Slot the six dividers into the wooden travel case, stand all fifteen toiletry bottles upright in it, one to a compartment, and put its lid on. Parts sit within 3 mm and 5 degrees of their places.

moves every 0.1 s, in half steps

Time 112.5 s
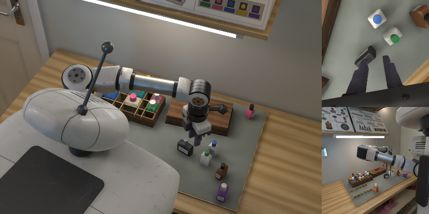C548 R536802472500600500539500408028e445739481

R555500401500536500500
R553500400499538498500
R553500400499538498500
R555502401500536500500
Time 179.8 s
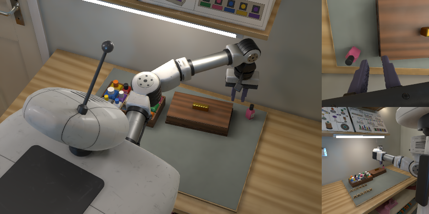C548 R579802522499600499401499513025e495752486

R580506486500514497500
R558508490502510499500
R536512494502506499500
R517512499500504500500
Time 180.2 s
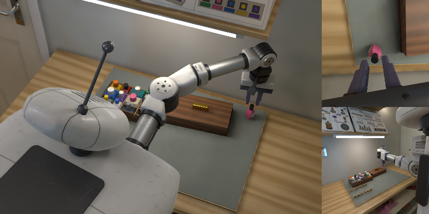C548 R590804520500600500402500519025e508753482

hold
hold
hold
R498508501502500499500
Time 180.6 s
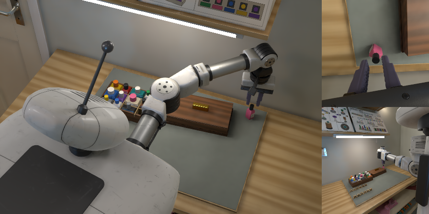C548 R591805520500600500402500520025e509753482

R500518503
R501526502502500499500
R503528500
R500522500
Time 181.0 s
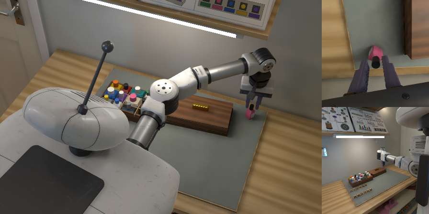C548 R591810520501600501402500520025e508756482

R500514500
R500506500
hold
hold
R500500500500500500475
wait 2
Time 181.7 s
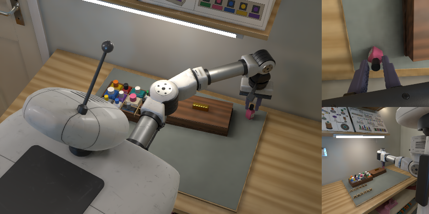C548 R591812520501600501402501520025e508757483

hold
hold
hold
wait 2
R497492500
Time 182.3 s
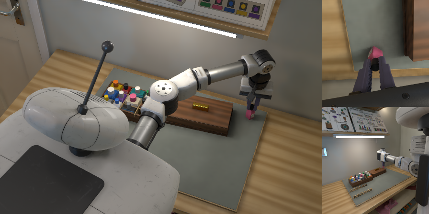C548 R591812520501600501402501520014e508757483

R494476499500496500500
R480454500500488500500
R458434498500476500500
R435432498500462500500
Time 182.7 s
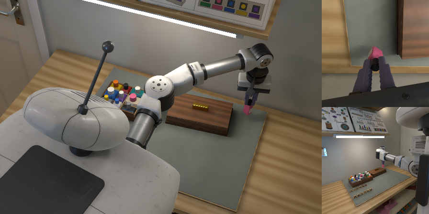C548 R586803520501600501401501511014e503752484

R419446497498452501500
R409460498498444501500
R399470498498438501500e399486513
R394476497497436500500
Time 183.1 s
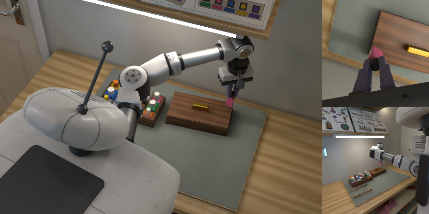C548 R570794520500600502403500476014e483746487

R392482495497434500500
R391488497498434501500
R391492497498434501500
R391494497500434500500
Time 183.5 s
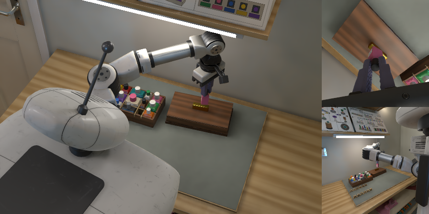C548 R544790518500600501430500429014e460744486

R391496497499434498500
R391496497497434500500
R391494497498432501500
R392494495498434501500
